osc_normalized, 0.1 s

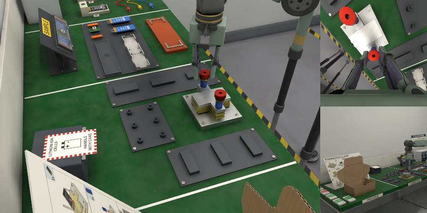R 577 242 96, 0 0 -100, 94 -33 0, 27. Base. Camera 758 946 589, -6 -76 -65, -99 11 -3

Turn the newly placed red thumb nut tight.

[-0.003, 0.004, -0.001, 0.000, 0.000, -0.343, 0.83, 0.000, 0.000, 0.000]
